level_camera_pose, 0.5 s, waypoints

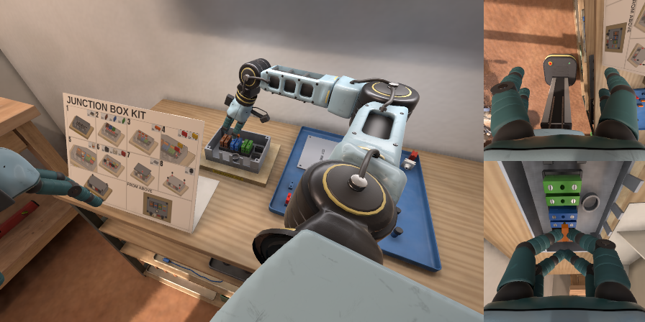R -35 443 581, -32 94 12, -36 -1 -93, 2, tips 18 -8 129, 19 10 130, -19 5 130, -19 -4 129. L -279 280 145, 0 100 0, 51 0 86, 112, tips 19 66 131, 19 -66 131, -19 -66 131, -19 66 131. Base. Head -59 45. Camera 546, 0 71 70, 100 0 0
R491611395468594512464499407002t500500500i500500500m500500500r500500500 L430570286500600500551500586112t500500500i500500500m500500500r500500500 B500500500 E500500

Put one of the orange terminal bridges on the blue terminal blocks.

R492614396468594508465496407000t500528482i500458464m500461464r500538465
